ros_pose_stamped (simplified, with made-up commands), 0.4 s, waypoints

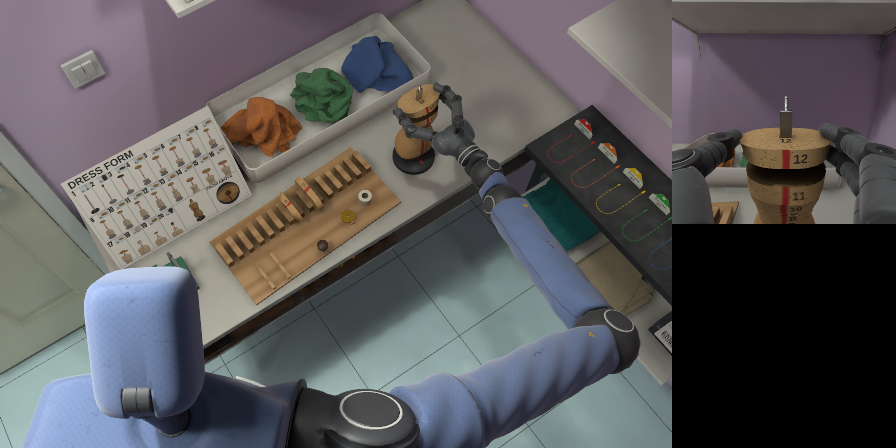R 1003 -246 274, 74 67 -1, 67 -74 -5, 103, tips 0 -66 177, 15 56 179, -15 62 178. Base. Camera -58 -271 1668, 44 12 -89, 16 -99 -5
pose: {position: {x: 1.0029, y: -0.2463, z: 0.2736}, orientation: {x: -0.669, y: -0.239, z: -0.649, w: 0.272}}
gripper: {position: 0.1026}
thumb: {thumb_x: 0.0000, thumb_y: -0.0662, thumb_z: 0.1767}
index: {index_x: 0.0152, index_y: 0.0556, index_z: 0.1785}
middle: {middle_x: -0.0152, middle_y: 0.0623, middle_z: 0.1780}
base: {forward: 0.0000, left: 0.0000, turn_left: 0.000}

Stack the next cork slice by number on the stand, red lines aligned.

pose: {position: {x: 1.0034, y: -0.2460, z: 0.2620}, orientation: {x: -0.669, y: -0.238, z: -0.649, w: 0.271}}
gripper: {position: 0.0881}
thumb: {thumb_x: 0.0000, thumb_y: -0.0597, thumb_z: 0.1772}
index: {index_x: 0.0152, index_y: 0.0542, index_z: 0.1781}
middle: {middle_x: -0.0152, middle_y: 0.0511, middle_z: 0.1782}
